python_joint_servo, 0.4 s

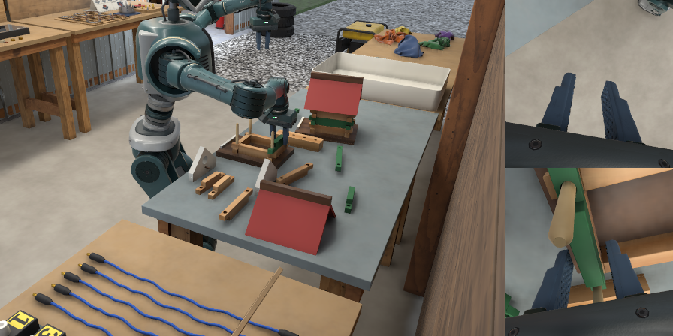R joints 86 50 -99 121 -101 69 13, 396 -140 74, 11 17 -98, -87 50 -1, 35. L joints 120 77 -95 113 -75 109 -35, 364 370 282, 0 2 -100, -95 -30 0, 28. Torso joints 430. Base. Camera 200 -1610 736, 6 88 -47, 100 -5 4
right.servo_j([1.507, 0.867, -1.734, 2.115, -1.770, 1.212, 0.225])
right.gripper.move(0.035)
left.servo_j([2.086, 1.340, -1.665, 1.965, -1.310, 1.908, -0.603])
left.gripper.move(0.028)
torso.move(0.430)
base.move(0.000, 0.000, 0.000)

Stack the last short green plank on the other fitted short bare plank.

right.servo_j([1.558, 0.896, -1.691, 2.116, -1.690, 1.261, 0.182])
left.servo_j([2.086, 1.339, -1.665, 1.965, -1.309, 1.908, -0.602])
